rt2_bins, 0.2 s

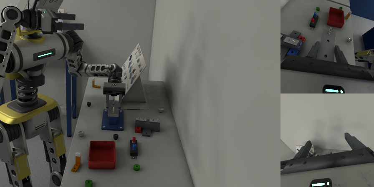R 353 -64 570, 53 84 -7, 84 -53 -5, 110. L 309 244 106, 49 -64 -59, -80 -60 0, 49. Base. Camera 1128 -868 821, -47 78 -42, 83 55 8

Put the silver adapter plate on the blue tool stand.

0 128 128 128 128 128 128 0 114 145 120 128 128 127 164 128 128 128
